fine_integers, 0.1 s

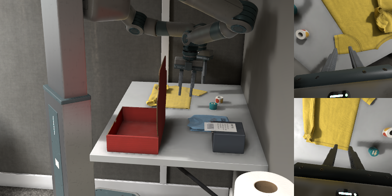R 430 -78 69, -6 5 -100, 79 -61 -8, 39. L 614 56 69, 0 0 -100, -41 91 0, 40. Base. Camera -585 -1430 634, 48 81 -33, 86 -51 0
42958,-7762,6941,-27567,-13495,533,3946,61413,5563,6882,6633,-30690,67,4015,0,0,0

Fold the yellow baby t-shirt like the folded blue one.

43312,-8395,6960,-28066,-13738,147,3946,62137,4809,6976,5960,-30818,58,4015,-30,1,0
